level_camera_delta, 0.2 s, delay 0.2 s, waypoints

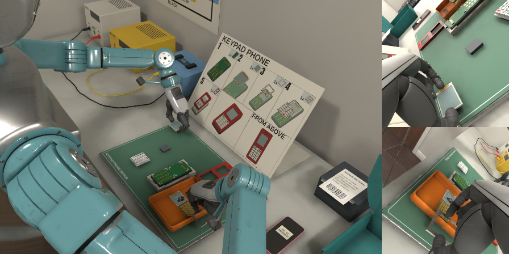R 56 729 580, 0 100 0, -59 0 80, 22, tips 16 21 107, 17 71 108, 6 45 63. L -17 765 975, 0 100 0, -60 0 80, 23, tips 16 -20 107, 17 -72 108, 6 -44 70. Base. Camera 789, 2 62 79, 100 -4 0

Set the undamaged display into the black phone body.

R499501500500500499485t501511496i502488495m500500500 L503471432498440501485t501492498i501509497m500500495 B499500500
